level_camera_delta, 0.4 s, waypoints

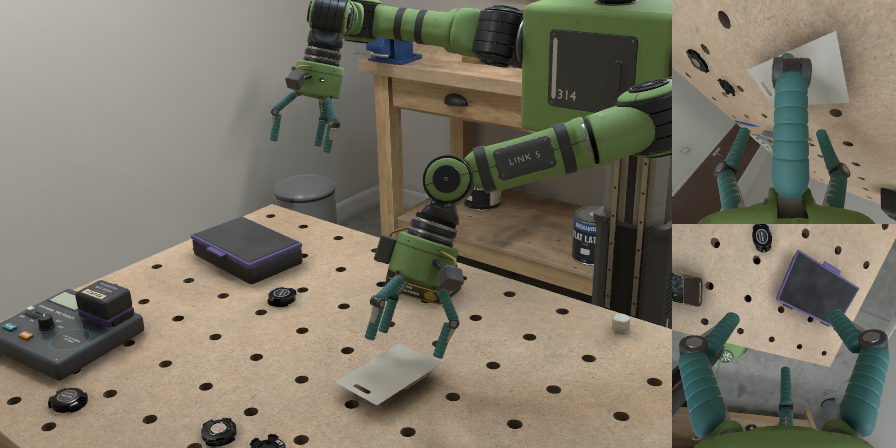R -84 465 1426, -25 94 -24, -95 -28 -12, 102. L 41 607 988, -36 87 -35, 63 50 60, 102. Camera 676, -3 40 92, 100 7 0

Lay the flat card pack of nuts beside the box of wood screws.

R500500500500500500501 L486524500494500507500
